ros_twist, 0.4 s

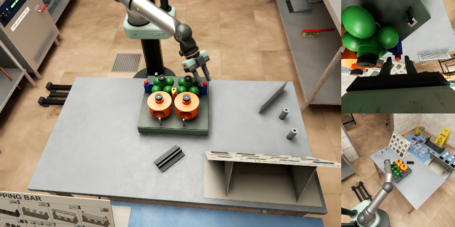R 657 420 139, 44 44 -78, -71 71 0, 36. Base. Camera 1367 397 912, -56 -12 -82, -10 99 -7

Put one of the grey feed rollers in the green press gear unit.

twist: {linear: {x: 0.000, y: 0.000, z: 0.046}, angular: {x: 0.00, y: 0.00, z: 0.00}}
gripper: {position: 0.036}
cmd_vel: {linear: {x: 0.000, y: 0.000}, angular: {z: 0.000}}
